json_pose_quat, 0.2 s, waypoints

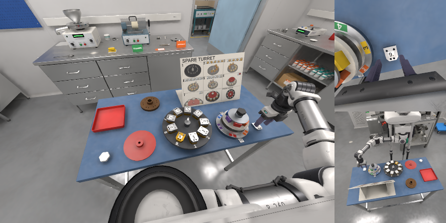R 520 -568 50, 0 0 -100, 2 -100 0, 50. Base. Head -9 49. Camera 247 -12 549, 65 -10 -75, -15 -99 0
{"arm": {"position": [0.520, -0.568, 0.050], "rotation": [0.002, -1.000, -0.012, -0.002], "gripper": 0.050}, "base": [0.000, 0.000, 0.000], "head": [-0.149, 0.851]}

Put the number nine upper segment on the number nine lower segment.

{"arm": {"position": [0.520, -0.567, 0.043], "rotation": [0.000, -1.000, -0.011, -0.003]}, "head": [-0.146, 0.850]}
